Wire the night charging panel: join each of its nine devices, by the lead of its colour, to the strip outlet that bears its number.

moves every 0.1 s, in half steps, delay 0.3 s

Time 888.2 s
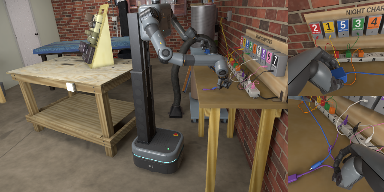C522 R623634581479594528588505547000t518545608i525557609m506545564r486543556e530568576 L636593710514587452402504479025t518475624i525433625m506433624r486457556e557509790

L502514541502470499500e458540500
L502514541500470500500e463538498
L502514541500470500500t503468488e472528498
L502512541500470500500e482524495
R500500500 L504512540502470499500e487524495
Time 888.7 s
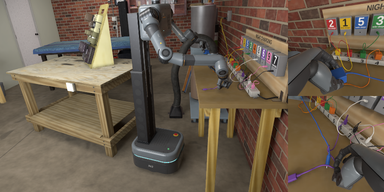C522 R623634581479594528588505547000t518545608i525557609m506545564r486543556e530568576 L637596719524587456409504458025t517475624i525433625m506433624r486457556e550516790

L504514540502470499500e488522497
L503512539500472500500e488522494
L501512535500476500500e491518495
L501508529502480499500
L502504521502484499500t507466488i499516495m500514495
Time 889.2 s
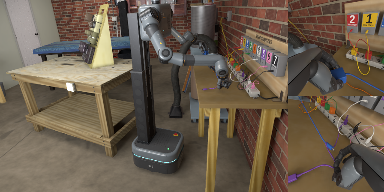C522 R623634582479594528588505547000t518545608i525557609m506545564r486543556e530568576 L638600730535587465424504435025t516475624i525434625m506433624r486457556e545523789

L502502517502490499500
L501500511
L501498506500498500500
L499498503500498500500
hold
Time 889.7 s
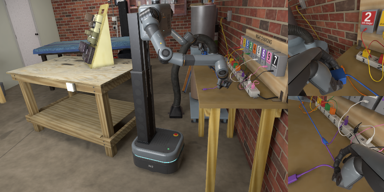C522 R623634582479594528588505547000t518545608i525557609m506545564r486543556e530568576 L639602736540587470436504424025t515476623i525435625m506433624r486457556e543527788

Lt508466487i499516494
L501500502
hold
hold
hold
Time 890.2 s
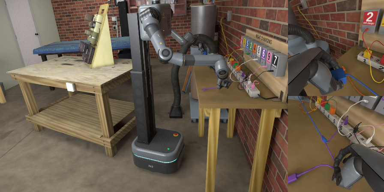C522 R623634582479594528588505547000t518545608i525557609m506545564r486543556e530568576 L639602737541587471436504423025t516476624i525435625m506434625r486457556e543527788

hold
hold
hold
hold
hold
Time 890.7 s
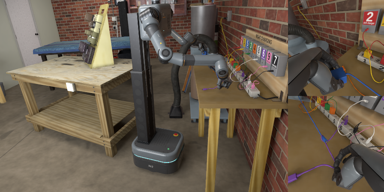C522 R623634582479594528588505547000t518545608i525557609m506545564r486543556e530568576 L639602737541587471436504423025t517475623i525434625m506434625r486457556e543527788

hold
L499502498
L498508496500498500500
L498516492500496500500
L497524490500496500500e510524493
